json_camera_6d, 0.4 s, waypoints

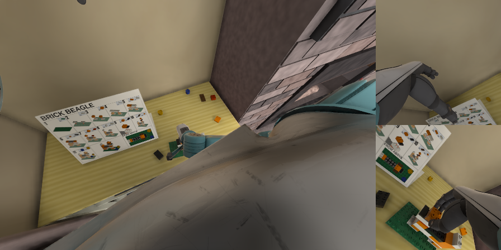R -23 67 609, 0 46 89, -27 -85 45, 26, tips 15 25 124, 23 66 125, 6 66 125. L -235 -287 259, 0 47 88, 53 75 -40, 96, tips 15 12 123, 21 -106 124, 4 -106 125. Base. Camera 1417, 0 -47 -88
{"right": {"position": [-0.023, 0.067, 0.609], "rotation": [-0.963, 0.238, -0.122, -0.268, -0.854, 0.445], "gripper": 0.026, "thumb": [0.015, 0.025, 0.124], "index": [0.023, 0.066, 0.125], "middle": [0.006, 0.066, 0.125]}, "left": {"position": [-0.235, -0.287, 0.259], "rotation": [0.850, -0.466, 0.244, 0.526, 0.752, -0.397], "gripper": 0.096, "thumb": [0.015, 0.012, 0.123], "index": [0.021, -0.106, 0.124], "middle": [0.004, -0.106, 0.125]}, "base": [0.000, 0.000, 0.000]}

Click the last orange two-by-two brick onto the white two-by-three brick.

{"right": {"position": [-0.023, 0.074, 0.621], "rotation": [-0.963, 0.237, -0.126, -0.268, -0.852, 0.450], "gripper": 0.010, "thumb": [0.018, 0.053, 0.115], "index": [0.022, 0.053, 0.121], "middle": [0.005, 0.052, 0.120]}, "left": {"position": [-0.235, -0.288, 0.259], "rotation": [0.850, -0.466, 0.244, 0.526, 0.752, -0.397], "gripper": 0.096, "thumb": [0.015, 0.012, 0.123], "index": [0.021, -0.106, 0.124], "middle": [0.004, -0.106, 0.125]}, "base": [0.000, 0.000, 0.000]}
